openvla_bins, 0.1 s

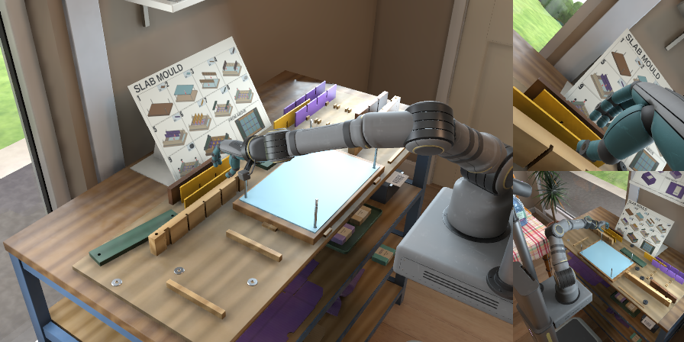R -81 -7 1375, -28 61 75, -67 -68 31, 28, tips 13 19 104, 18 59 105, 4 60 105. Base. Camera 879, -1 -83 -56

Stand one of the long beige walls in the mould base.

120 137 122 130 122 126 89 128 128 128 128 128 128 128 128 128 128 128 128
